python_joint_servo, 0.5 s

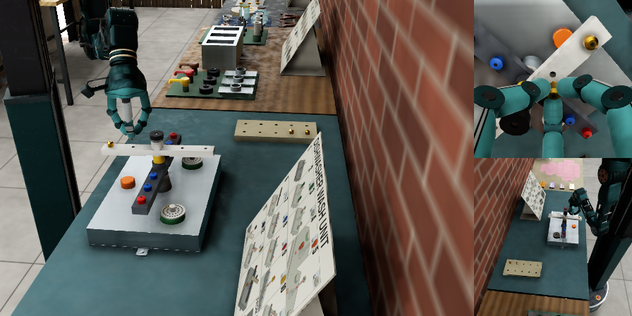R joints 78 -13 133 -12 -82 -164, 115 -267 1005, 0 0 -100, 11 99 0, 8, tips 0 -12 152, 11 7 151, -11 6 152. Torso joints 840. Base. Camera 85 -1323 1504, 23 84 -49, 96 -26 0
arm.servo_j([1.353, -0.224, 2.324, -0.213, -1.434, -2.858])
arm.gripper.move(0.008)
arm.move_thumb(0.000, -0.012, 0.152)
arm.move_index(0.011, 0.007, 0.151)
arm.move_middle(-0.011, 0.006, 0.152)
torso.move(0.840)
base.move(0.000, 0.000, 0.000)

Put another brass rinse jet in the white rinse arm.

arm.servo_j([1.352, -0.242, 2.270, -0.216, -1.365, -2.844])
arm.gripper.move(0.000)
arm.move_thumb(0.000, 0.001, 0.146)
arm.move_index(-0.004, -0.002, 0.142)
arm.move_middle(0.004, -0.002, 0.143)
